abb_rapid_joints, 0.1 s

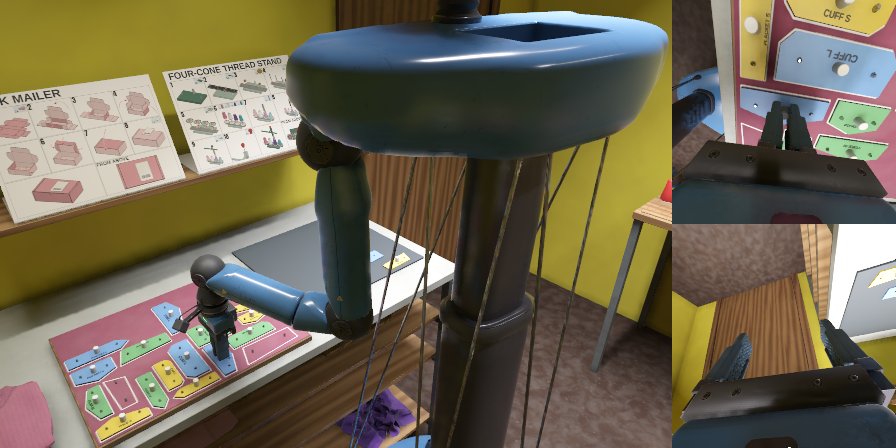R joints 64 -3 125 31 -103 -51, 341 -490 173, 57 0 -82, 0 100 0, 94. L joints 40 -11 115 0 -104 -123, 298 399 40, 0 0 -100, 99 13 0, 11. Torso joints 719. Base. Camera -618 621 846, 76 -45 -46, -52 -86 -2
T_ROB_R: MoveAbsJ [63.9,-3.2,125.3,31.4,-103.1,-51.5], vmax, fine, tool0;
T_ROB_R: g_MoveTo 94.0;
T_ROB_L: MoveAbsJ [40.0,-10.9,115.2,-0.1,-104.2,-122.5], vmax, fine, tool0;
T_ROB_L: g_MoveTo 10.7;
Set_torso [719.5];
Set_base [0.0,0.0,0.0];

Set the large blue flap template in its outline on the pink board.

T_ROB_L: MoveAbsJ [40.0,-11.0,114.9,-0.1,-103.7,-122.0], vmax, fine, tool0;
T_ROB_L: g_MoveTo 0.0;
Set_base [0.0,-0.1,0.0];
